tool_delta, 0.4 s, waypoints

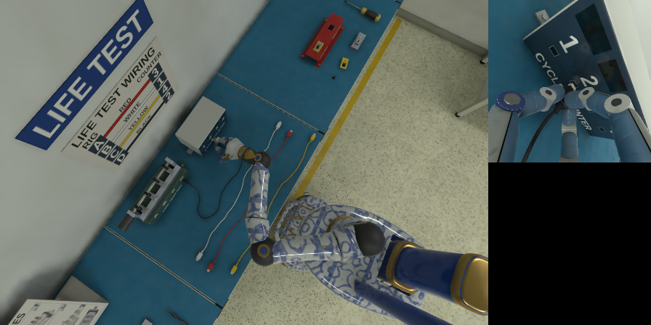R -115 1088 354, -74 50 46, 24 -45 86, 6, tips 0 -15 145, 3 1 140, -14 7 145. Base. Camera 1139, 0 97 23, 100 0 0

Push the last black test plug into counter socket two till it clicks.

R504502508499501501494t499514492i500499500m514482488 B500500500
